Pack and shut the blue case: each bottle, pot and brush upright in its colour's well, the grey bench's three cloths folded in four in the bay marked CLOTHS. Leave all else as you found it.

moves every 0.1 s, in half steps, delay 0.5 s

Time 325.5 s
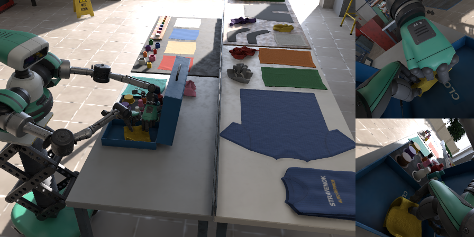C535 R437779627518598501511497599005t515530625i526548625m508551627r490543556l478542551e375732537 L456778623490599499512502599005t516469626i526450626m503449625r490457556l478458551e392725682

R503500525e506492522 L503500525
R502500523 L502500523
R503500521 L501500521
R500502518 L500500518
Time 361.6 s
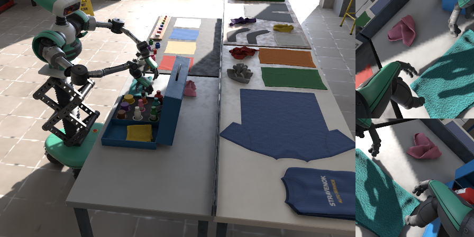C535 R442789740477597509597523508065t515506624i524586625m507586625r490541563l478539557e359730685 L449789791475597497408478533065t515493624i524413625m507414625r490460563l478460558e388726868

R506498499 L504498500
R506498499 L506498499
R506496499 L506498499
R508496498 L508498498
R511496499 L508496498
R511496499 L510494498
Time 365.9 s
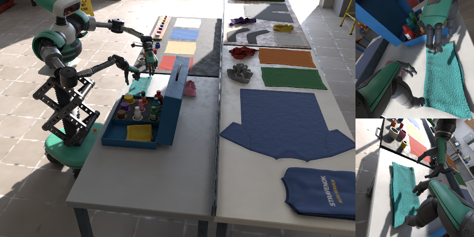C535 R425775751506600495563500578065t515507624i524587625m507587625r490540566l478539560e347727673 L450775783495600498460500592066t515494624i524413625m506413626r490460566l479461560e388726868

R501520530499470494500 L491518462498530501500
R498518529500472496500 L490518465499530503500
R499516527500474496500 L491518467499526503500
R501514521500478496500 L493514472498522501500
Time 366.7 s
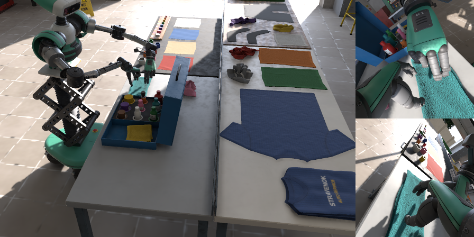C535 R425784763515599499526497596065t515507624i524587625m507587625r490540566l478539560e354731680 L446783768490599498500502600066t515494624i524413625m506413626r490460566l479461560e392731850

R499500503 L497502499500502500500
hold
hold
R499506498 L500506500
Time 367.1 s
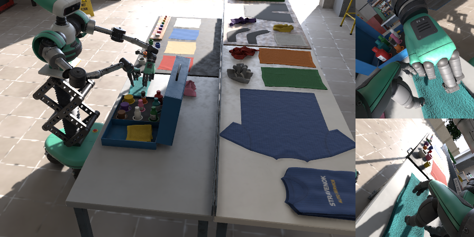C535 R426786767517598501514497599065t515507624i524587625m507587625r490540566l478539560e356733684 L446785764489599498511503599066t515494624i524413625m506413626r490460566l479461560e392732841

R500514500 L500514500
R500518500 L500520500
R500518500 L500520500
R499516498 L500516500
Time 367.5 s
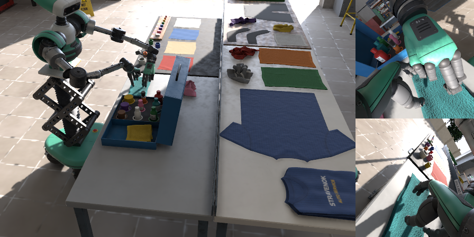C535 R426786767518598501512497599065t515507624i524587625m507587625r490540566l478539560e356733684 L445786763489599498513503599066t515494624i524413625m506413626r490460566l479461560e392732839

R498514501 L500514500e500498496
R498512501 L500512500
R500512500 L500512500
Lt500499500
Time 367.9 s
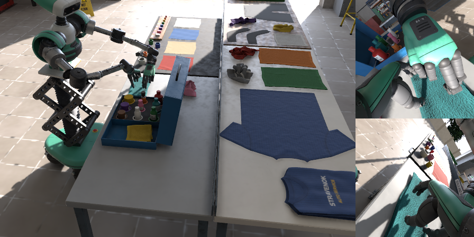C535 R426790767518598501512497599065t515507624i524587625m507587625r490540566l478539560e356735685 L445789763489599498513503599066t515494624i524413625m506413626r490460566l479461560e392733838

Rt501500500
hold
hold
Rt501506500i500495500m500495500 Lt500494500i500505500m500505500
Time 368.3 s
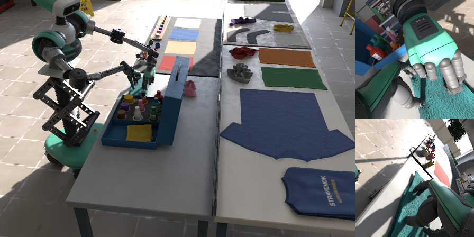C535 R426792767518598501513497599065t514507624i524587625m507587625r490540566l478539560e356736685 L445792763489599498513503599066t515494624i524413625m507413625r490460566l479461560e392733837

R500506500
Rm500495500 Li500505500
Rt501505500i500495500m500495500 Lt500494500i500505500m500505500
Rt501505500i500495500m500495500 Li500505500m500505500
Rt501505500i500495500m500495500 Lt500495500i500505500m499505500
Rt501505500i500495500m500495500 Lt500495500i500505500m499505500
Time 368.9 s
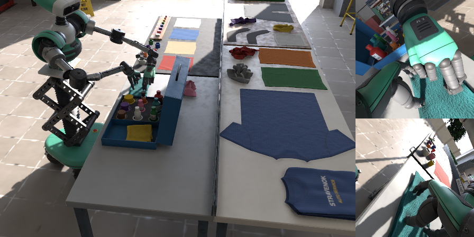C535 R426792767518598501512497599064t514507624i524586625m507586625r490540566l478539560e356736685 L445792763489599498513503599065t515494624i524414625m507414625r490460566l479461560e392733837

Rt501505500i500495500m500495500 Li500505500m500505500
Ri500495500m500495500 Lt499495500i500505500m500505500
Rt501504500i500495500m500495500 Li500505500m500505500
Rt501504500i500495500m500495500 Lt499496500i500505500m500505500
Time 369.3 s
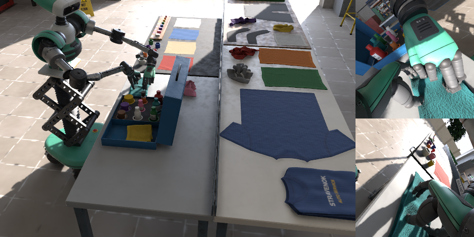C535 R426792768518598501512497599054t514512624i524581625m507579625r490540566l478539560e356736685 L445792763489599498513503599054t515489624i524420625m507419625r490460566l479461560e392733837

Rt501504500i500495500m500495500 Lt500495500i500505500m500504500
Rt501504500i500495500m500495500 Li500505500m500504500
Rt501504500i500495500m500495500 Lt500495500i500505500m500504500
Rt501504500i500495500m500495500 Lt500496500i500505500m500504500
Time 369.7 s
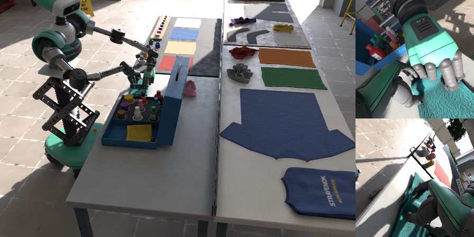C535 R426792768518598501512497599045t514515624i523577625m506574625r490540566l478539560e356736685 L445792763489599498513503599045t516485624i524426625m507424625r490460566l479461560e392733837

Rt501504500i500495500m500495500 Lt500495500i500506500m500504501
Rt501504501i500495500m500495500 Li500506500m500504501
Rt501504501i500495500m500495500 Lt499495500i500506499m500504500
Rt501505500i501495500m500494500 Lt499495500i500507499m500505500
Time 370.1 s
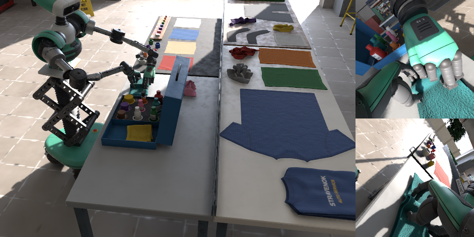C535 R426792768518598501512497599037t514518624i523572625m506568625r490540566l478539560e356736685 L445792763489599498513503599037t515482624i524431626m507429625r490460566l479461560e392733837

Rt501507500i501495500m500494500 L501506502t499495500i500506500m500505500
Rt501507500i500495500m500494500 Lt500495500m499504500
Rt501506500i500495500m500494499 Lt500495500i500506500m499505500
Rt501507500i500495500m500493499 Lt499494500i500507499m500505500
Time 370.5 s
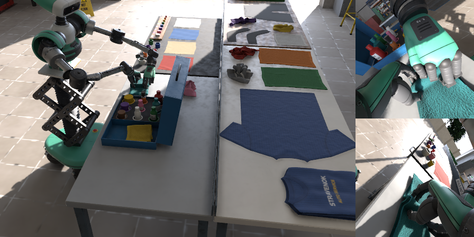C535 R426792768518598501512497599028t514522624i523567625m506563626r490540566l478539560e356736685 L445792763489599498513503599027t516478624i524437626m507434625r490460566l479461560e392733837

Rt501508499i500494500m500493499 Lt499493500i499507499m500505500
Rt501508499i500494500m500493499 Lt499493500i499507499m500506500
Rt501504499i500493499m499497498 Lt499498499i499507498m500506499
Ri500493499m499498498 Lt500490497i498505498m500504498
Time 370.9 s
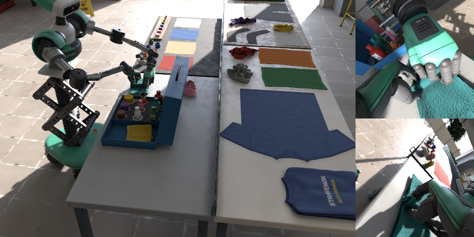C535 R426792768518598501512497599017t514527625i524561626m507557626r490540566l478539560e356736685 L445792763489599498513504599018t516474625i524443626m507439625r490460566l479461560e392733837

Rt501506499m499496498 Lt501479494i497510496m499508496r500500498l500499498
Rt502516496i498494497m499491496r500500499l500500499 Lt502470490i495513495m499512494r500500497l501500497
Rt503525492i497491495m499487494r500500497l501500497 Lt502469489i495515494m499513494l501500497
Rt505532488i496488494m498484492 Lr500500497l501500497
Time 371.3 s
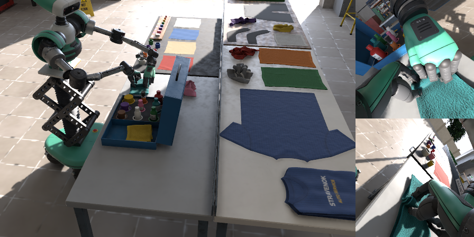C535 R426792768518598501512497599010t514529625i524556626m507553627r490540566l478539560e356736685 L445791763489599498513504599013t516472626i525447626m507442626r490460566l479461560e392733837

Rr500500497l501501497 Li497516493r500500497
Rr500500497l501501497 Lt502471489l500500498
Li500517493r500500497l500500498
R499506498i496488495r500500497l500500498 Ll500500498
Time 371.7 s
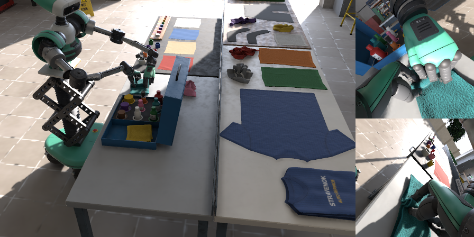C535 R426792768518598501513497599008t513529625i525551626m507553626r490540566l478539560e356736685 L445792763489599498513504599008t516469625i524448626m507445625r490460564l479461558e392733837

Rt504530489r500500497l500500498 L503506501r500499497l500499498
Rl500500498 Lm498511495l500499498
Rm497484492r500501498l500501498
Rt505531488i497487494 Lt502470489r499499499l500499499
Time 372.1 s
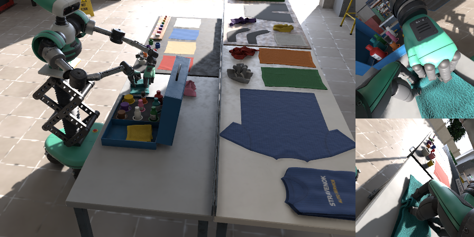C535 R426792768518598501512497599005t514531625i524551625m508552626r490540562l479540556e356736685 L445792763489599498513504599006t515468625i518448626m508447624r490460561l479461555e392733837

Rm497484491l500501499 Ll500499499
R499506498r499501499l500501499 Lr500499499
Li501518493r500499499l500499499
Rr499501499
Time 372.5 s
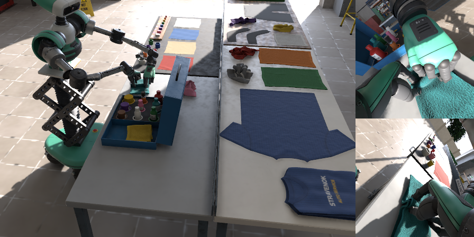C535 R426792768518598501512497599005t513531625i523551625m508552626r490540558l479540553e356736685 L445792763489599498513503599006t516468625i518448626m508447625r490460558l479460552e392733837

Rr500502499 L501506502t502470488m497512494r500498499
hold
hold
hold
